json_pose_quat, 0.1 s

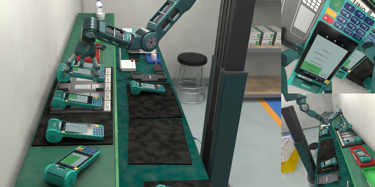R 587 126 310, 21 0 -98, -7 100 -2, 112, tips 0 -59 156, 58 33 152, -58 33 153. Base. Camera 459 1531 906, -9 -89 -44, -100 8 3
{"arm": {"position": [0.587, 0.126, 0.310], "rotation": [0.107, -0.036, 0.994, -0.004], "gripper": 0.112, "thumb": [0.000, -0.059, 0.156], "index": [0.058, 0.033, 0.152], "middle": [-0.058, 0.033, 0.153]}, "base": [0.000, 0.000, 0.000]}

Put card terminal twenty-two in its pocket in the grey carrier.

{"arm": {"position": [0.600, 0.127, 0.286], "rotation": [0.089, 0.003, 0.996, -0.002], "gripper": 0.097, "thumb": [0.000, -0.031, 0.153], "index": [0.045, 0.026, 0.153], "middle": [-0.044, 0.025, 0.154]}}
